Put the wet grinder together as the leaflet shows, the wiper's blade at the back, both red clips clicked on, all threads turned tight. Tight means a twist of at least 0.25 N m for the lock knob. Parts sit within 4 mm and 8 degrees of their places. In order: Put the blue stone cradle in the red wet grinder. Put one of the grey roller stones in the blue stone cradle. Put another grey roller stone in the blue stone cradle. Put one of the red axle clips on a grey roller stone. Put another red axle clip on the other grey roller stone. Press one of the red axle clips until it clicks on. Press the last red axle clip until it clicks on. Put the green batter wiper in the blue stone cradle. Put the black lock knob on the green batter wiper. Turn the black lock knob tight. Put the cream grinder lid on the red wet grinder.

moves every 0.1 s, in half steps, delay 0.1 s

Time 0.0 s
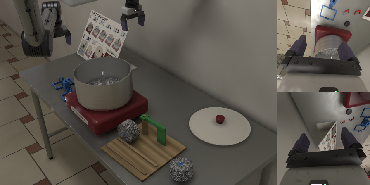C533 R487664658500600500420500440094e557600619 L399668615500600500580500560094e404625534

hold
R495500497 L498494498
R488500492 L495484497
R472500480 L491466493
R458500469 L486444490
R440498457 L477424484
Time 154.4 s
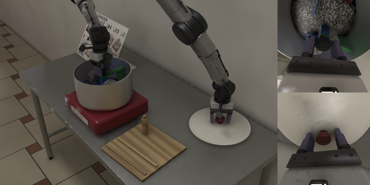C533 R583736551500600500401500513062e544619542 L452689588500600500561500579048e422614658

R500500500500500500460
R500500500500500500460
R500500500500500500460
hold
R500500500500500500460
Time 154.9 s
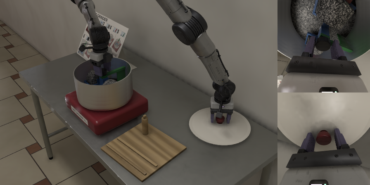C533 R584736551500600500401500513054e544619542 L452689587500600500561500579048e422614658

R500500500500500500460
R500500500500500500460
hold
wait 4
R502490500 L500490500
R500478500 L498478500
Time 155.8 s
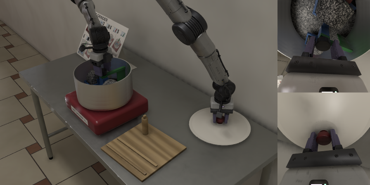C533 R584736551500600500401500513039e544619542 L452689588500600500561500579048e422614658

R498456500500498500500 L495460509500498500500
R489438504500492500500e564416447 L490454522500492500500e485484531
R469422509500484500500 L474468551500480500500e458486550
R448414515500476502500 L458488578500470500500e431486562
R434410517500472502500 L447500594500464502500e412482568
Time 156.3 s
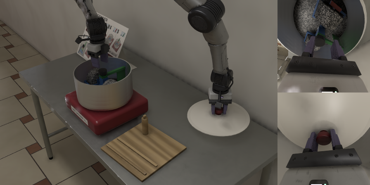C533 R581724551501600500400501507039e556603531 L450681592500600499556500583048e419611665

R434408519500470502500 L446502598500462502500e404478565
R436406519500470502500 L448504600502462500500
R438406519500468502500 L448504600502462500500
R437406521500468500500 L448504598500462500500
R436408519500468500500 L449502594500462500500
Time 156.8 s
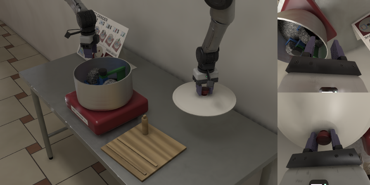C533 R564700556500600500402500481039e566579523 L436681617500600500525500597048e394605681

R433412522500468500500 L456502585500466500500
R429416522500468502500 L463502569500474500500
R419428524500468502500 L474502549500482500500
R411438525500466500500 L483502531500488500500
R401454529500466500500 L492502514
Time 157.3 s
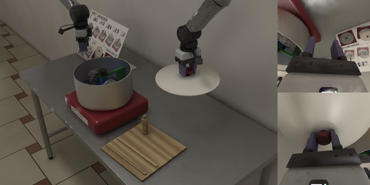C533 R544677562500600500413500451039e570564522 L425681638500600500498500600048e374596688

R398468530500466500500 L497500505
R396482530500468502500
R392492533500470502500
R392498533500470500500
R390500533500470500500
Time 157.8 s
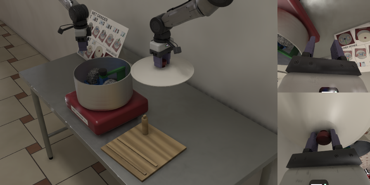C533 R517671569500600500431500428039e566577522 L424681639500600500496500600048e372596689

R392498533500470502500
R392498533502470502500
R392500531500470500500
R390500531500470500500
R390498533500470502500
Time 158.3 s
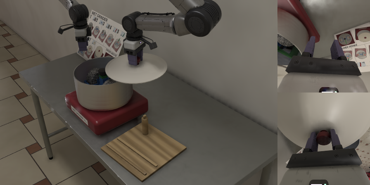C533 R488671577500600500453500412039e552604526 L424681639500600500496500600048e372596689

R392498533500470502500
R394498532500470500500
R396500530500470500500
R407500526500474500500
R424500521500478500500
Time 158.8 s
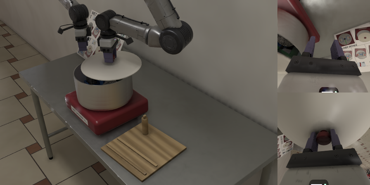C533 R461671585500600500479500402039e531626538 L424681639500600500496500600048e372596689

R454506514
R481514507500494502500
R496512501
hold
hold
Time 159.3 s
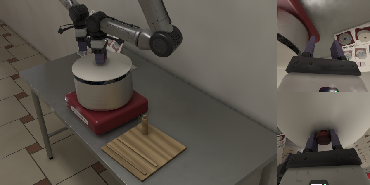C533 R452673587500600500488500401039e522632545 L424681639500600500496500600048e372596689

hold
R500510498500500498500
R500520498
R500524498
R500522500
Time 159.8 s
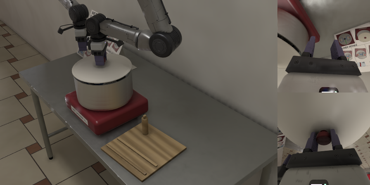C533 R452676587500600500487500401039e522632544 L424681639500600500496500600048e372596689

R500516500
R500510500
R500504500
hold
hold
R500504500500500498521
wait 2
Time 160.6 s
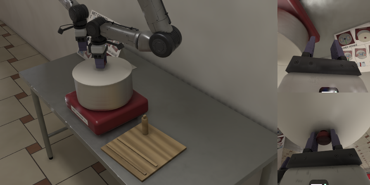C533 R452679587500600500488500401039e521632544 L424681639500600500496500600048e372596689

hold
hold
hold
hold
hold
